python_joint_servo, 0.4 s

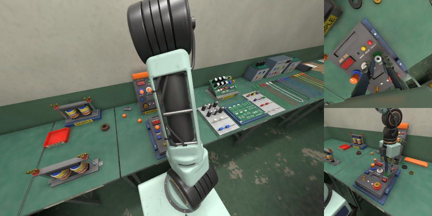R joints -15 24 -41 129 27 37 162, 370 -130 93, 0 1 -100, -46 -89 0, 24. Torso joints 324. Base. Camera -6 105 681, 64 -26 -72, -37 -93 0
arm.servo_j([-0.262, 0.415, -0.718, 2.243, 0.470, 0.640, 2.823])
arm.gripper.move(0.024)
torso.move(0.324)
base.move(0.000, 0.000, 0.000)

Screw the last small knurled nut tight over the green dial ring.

arm.servo_j([-0.228, 0.403, -0.670, 2.245, 0.419, 0.623, 2.651])
arm.gripper.move(0.034)
